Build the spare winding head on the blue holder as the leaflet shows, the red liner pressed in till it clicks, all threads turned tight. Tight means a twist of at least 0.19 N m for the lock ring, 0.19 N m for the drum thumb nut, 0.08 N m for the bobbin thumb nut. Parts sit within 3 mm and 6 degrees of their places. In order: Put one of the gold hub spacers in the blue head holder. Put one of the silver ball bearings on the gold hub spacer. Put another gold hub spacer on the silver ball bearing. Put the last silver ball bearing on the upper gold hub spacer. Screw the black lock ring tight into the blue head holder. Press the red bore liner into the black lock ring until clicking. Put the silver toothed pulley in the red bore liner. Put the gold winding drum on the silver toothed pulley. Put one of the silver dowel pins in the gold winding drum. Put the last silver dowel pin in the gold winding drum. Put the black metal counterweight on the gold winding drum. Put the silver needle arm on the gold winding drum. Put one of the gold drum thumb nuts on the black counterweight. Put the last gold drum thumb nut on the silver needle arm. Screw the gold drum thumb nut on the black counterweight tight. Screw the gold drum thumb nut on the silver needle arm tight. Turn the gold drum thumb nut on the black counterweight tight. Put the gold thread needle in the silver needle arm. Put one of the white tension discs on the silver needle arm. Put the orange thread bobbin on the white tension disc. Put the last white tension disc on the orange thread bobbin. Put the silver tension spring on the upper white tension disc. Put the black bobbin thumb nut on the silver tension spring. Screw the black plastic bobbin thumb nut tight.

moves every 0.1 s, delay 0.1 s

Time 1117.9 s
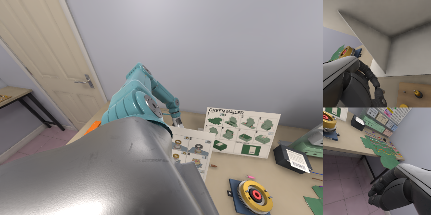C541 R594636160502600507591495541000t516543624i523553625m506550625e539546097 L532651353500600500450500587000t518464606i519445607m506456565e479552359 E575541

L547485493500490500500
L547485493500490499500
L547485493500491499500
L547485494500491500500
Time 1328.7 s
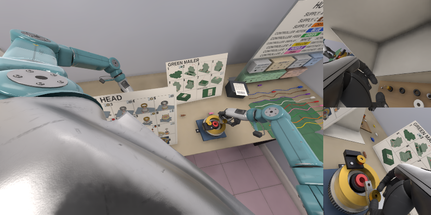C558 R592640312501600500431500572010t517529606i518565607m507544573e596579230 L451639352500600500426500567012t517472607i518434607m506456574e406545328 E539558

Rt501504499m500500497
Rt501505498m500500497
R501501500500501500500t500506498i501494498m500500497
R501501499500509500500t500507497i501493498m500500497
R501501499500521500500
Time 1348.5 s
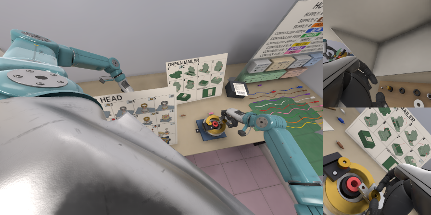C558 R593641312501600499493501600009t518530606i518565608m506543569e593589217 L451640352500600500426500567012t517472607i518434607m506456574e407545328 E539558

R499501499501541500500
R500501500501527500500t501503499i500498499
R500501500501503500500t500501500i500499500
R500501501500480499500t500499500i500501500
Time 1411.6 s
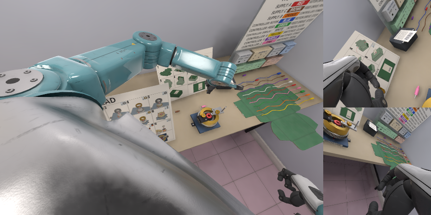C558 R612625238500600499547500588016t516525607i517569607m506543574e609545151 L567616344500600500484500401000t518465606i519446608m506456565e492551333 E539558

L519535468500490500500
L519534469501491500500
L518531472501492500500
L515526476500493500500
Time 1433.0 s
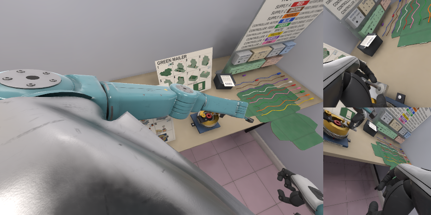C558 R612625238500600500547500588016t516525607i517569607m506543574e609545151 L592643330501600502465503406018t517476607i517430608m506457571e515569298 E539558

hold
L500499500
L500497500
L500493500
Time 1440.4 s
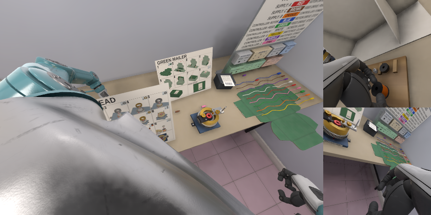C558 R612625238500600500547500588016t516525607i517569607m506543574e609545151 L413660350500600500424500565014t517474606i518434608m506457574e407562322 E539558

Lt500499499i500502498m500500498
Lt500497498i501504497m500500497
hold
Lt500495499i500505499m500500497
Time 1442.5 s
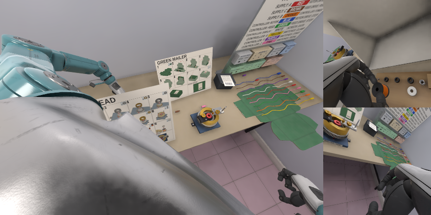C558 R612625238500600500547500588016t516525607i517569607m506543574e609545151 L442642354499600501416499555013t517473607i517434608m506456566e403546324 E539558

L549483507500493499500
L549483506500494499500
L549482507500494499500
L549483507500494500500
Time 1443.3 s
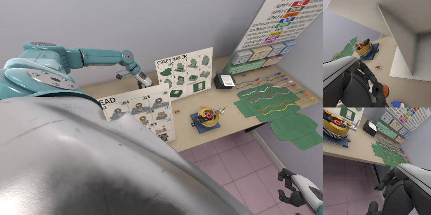C558 R612625238500600500547500588016t516525607i517569607m506543574e609545151 L483627360500600500407500538013t517473607i517434608m506456566e413553330 E539558

L549483507500494500500
L548483507500494500500
L548483507500493499500
L548483507500493499500
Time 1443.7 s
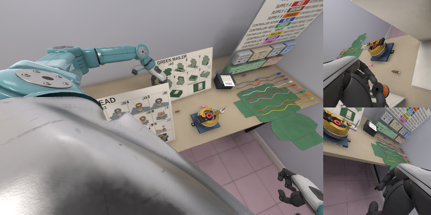C558 R612625238500600499547500588016t516525607i517569607m506543574e609545151 L504620362500600500405500530013t517473607i517434608m506456566e425558335 E539558

L549483507501494500500
L549483507501494500500
L549482506500494500500
L548483505500493500500
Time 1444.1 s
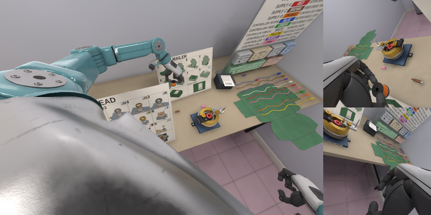C558 R612625238500600499547500588016t516525607i517569607m506543574e609545151 L524613365500600500402500521013t517473607i517434608m506456566e441560340 E539558

L548485503501491500500t499499499
L548487499501489499500t499498499e535495504
L548489493500486499500t499498498
L548492488500483500500t500497498i501504498m500500499
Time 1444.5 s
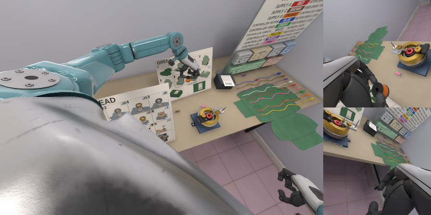C558 R612625238500600499547500588016t516525607i517569607m506543574e609545151 L544607365500600500400500507013t517473607i517434608m506456566e457558341 E539558

L548495483501480500500i501505498m500500498
L548495480501478499500t500496498m500500497
L548496479500478499500i501506498
L547497478500477499500
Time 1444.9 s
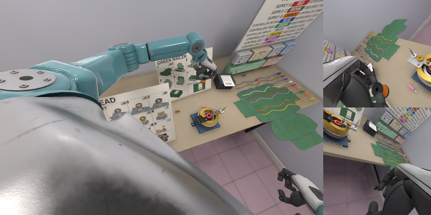C558 R612625238500600499547500588016t516525607i517569607m506543574e609545151 L565605358500600500403500478013t517473606i518434608m506456564e473559339 E539558

L545499478501476500500m500499499
L540503476501475500500
L533509473500473500500e540499480
L526517470500471500500e538502476
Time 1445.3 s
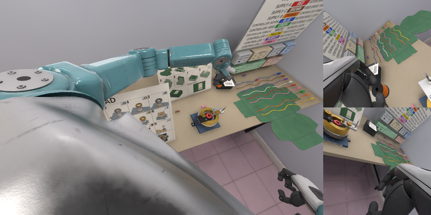C558 R612625238500600499547500588016t516525607i517569607m506543574e609545151 L583605348500600500416500445013t517473606i518434608m506455563e491559331 E539558

L520523468501469500500e535507471
L515525468500469499500
L511523471500472500500e532505468
L509518477500478500500e528498472
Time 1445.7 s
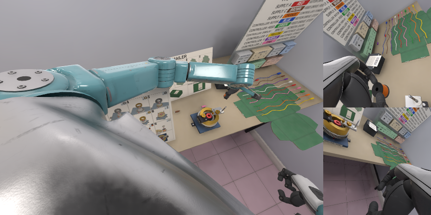C558 R612625238500600499547500588016t516525607i517569607m506543574e609545151 L591614335500600499447499415013t517473606i518434608m506455563e505561318 E539558

L506512484501484500500e521496478
L503507491500491500500e512498487
L501503497t500497499i501504498
Lt500499499i500503499m500501501
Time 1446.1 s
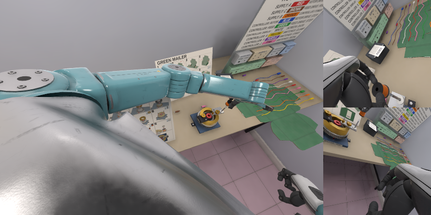C558 R612625238500600500547500588016t516525607i517569607m506543574e609545151 L593619329500600500465500406013t517473606i518434608m506455563e511561312 E539558

L500500500500500500500m500501502
Lm500501503
hold
L500501500499500501500
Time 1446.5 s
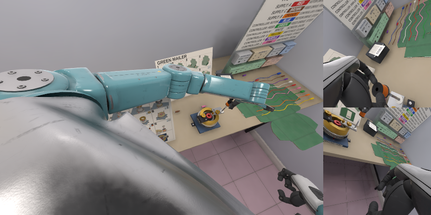C558 R612625238500600500547500588016t516525607i517569607m506543574e609545151 L593619329500600500465500406013t517473606i517434608m506456565e511560312 E539558

L500502501498500502500e504494499
L501502501496500504500e508491495
L502503501495500505500
L502504500496500505500
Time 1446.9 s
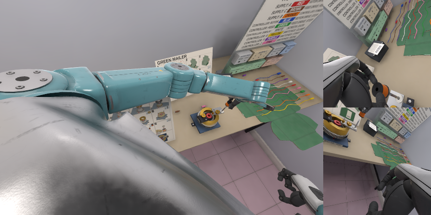C558 R612625238500600500547500588016t516525607i517569607m506543574e609545151 L593619329496600496466494406013t517473606i517434608m506456566e514558309 E539558

L501506501497500503500
L501508500498500502500
L500510500
L500511500
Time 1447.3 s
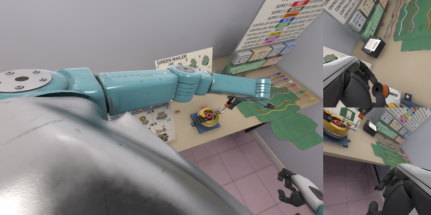C558 R612625238500600500547500588016t516525607i517569607m506543574e609545151 L593622329491599491466489407013t517473606i517434608m506456566e517558305 E539558

L500512500
L500514500
L500516500
L500518500
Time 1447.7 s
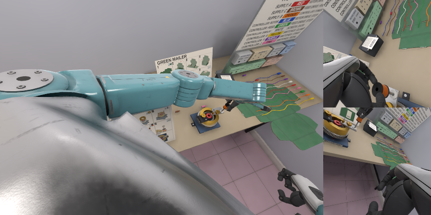C558 R612625238500600500547500588016t516525607i517569607m506543574e609545151 L593628329491599492466489407013t517473606i517434608m506456566e518560301 E539558

L500518500
L500516499
L499512499
L499506500500500499500i501504498m500500501
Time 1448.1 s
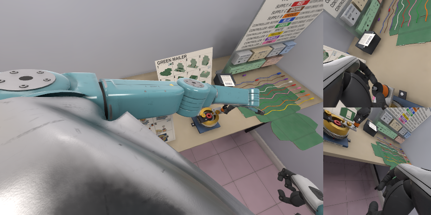C558 R612625238500600500547500588016t516525607i517569607m506543574e609545151 L593635329491599491466489407013t517473606i517434608m506456566e521560293 E539558

Lt500498499m500500499
Li501505498
Lt500499500i501503499
hold
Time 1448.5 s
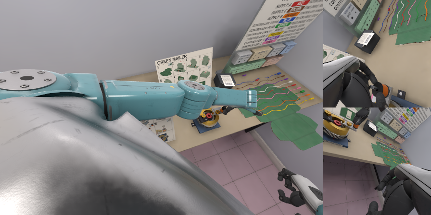C558 R612625238500600500547500588016t516525607i517569607m506543574e609545151 L593636329492599491466489407013t517473606i518434608m506456565e520561294 E539558

Li500504498m500500501
Lt500498499
L500501500500502500500i501505498m500500499
L500501499500504500500t500497499i501506498
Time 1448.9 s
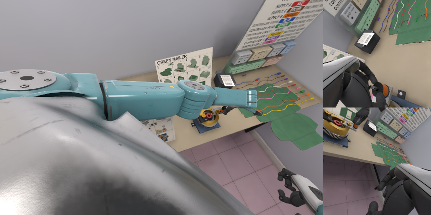C558 R612625238500600500547500588016t516525607i517569607m506543574e609545151 L593636329492599491466489407013t517473607i517434608m506456566e520561295 E539558

L500502499500507500500i501505498m500499498
L501502499500509500500t499499499i500503498
L501502499500510500500i500504498m500500501
L501502500500508500500t500498499
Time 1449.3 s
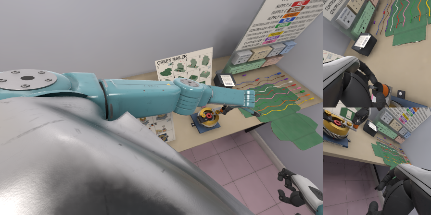C558 R612625238500600500547500588016t516525607i517569607m506543574e609545151 L593636329491599493456489411013t517473607i517434607m506455564e517563300 E539558

L500501500499506500500i501505498m500500501
Lt500497499i501506498m500500499
Lt500496498
hold
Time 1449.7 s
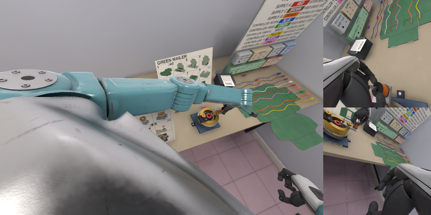C558 R612625238500600500547500588016t516525607i517569607m506543574e609545151 L593637329490599492450489414013t517473607i517434607m506455564e516564302 E539558

hold
Lt500497499i501504499
Lt500499500i500502500
Lt500501500i500499500
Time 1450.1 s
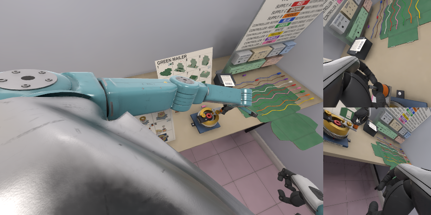C558 R612625238500600500547500588016t516525607i517569607m506543574e609545151 L593637329490599492450488414013t517473607i518434608m506455563e516564302 E539558

Lt500502500
Lt500503500i500497499
Lt500503500i500497500
Lt499505500i499495500m500500502
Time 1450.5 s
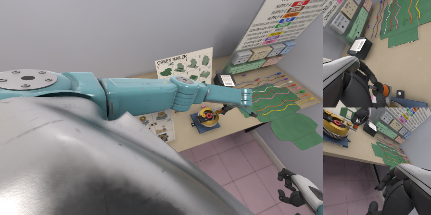C558 R612625238500600500547500588016t516525607i517569607m506543574e609545151 L593637329490599492450488414016t517475607i517432607m506455563e516564302 E539558

Li499496500m500500503
Lm500501509
Lm500501508
Lm500500512
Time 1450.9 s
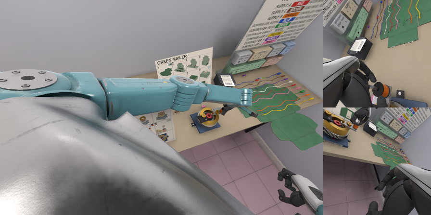C558 R612625238500600500547500588016t516525607i517569607m506543574e609545151 L593637329490599492450489414022t516479607i517428607m506456568e516564302 E539558

Lt500499500m500500509
Lm500499508
L500499500
L501497500m500500503
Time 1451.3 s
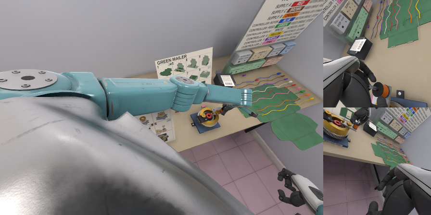C558 R612625238500600500547500588016t516525607i517569607m506543574e609545151 L593637329490599492450488414022t516479607i517428607m506456579e516564302 E539558

L500491501m499500503
L499485503t500498500i500502500m500501497
L496477510500501500500t500498499m500500494
L492471518t501496499i501504499
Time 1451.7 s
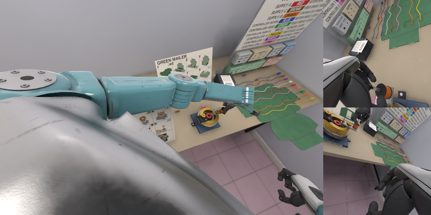C558 R612625238500600500547500588016t516525607i517569607m506543574e609545151 L593632330490599492450489414021t516478607i517429607m506456579e513562308 E539558

L489466527501502499500t500499500i500501500e482484534
L487463533501503499500m500500499
L485461536500503499500i500499501
L484462537500503499500t500501500
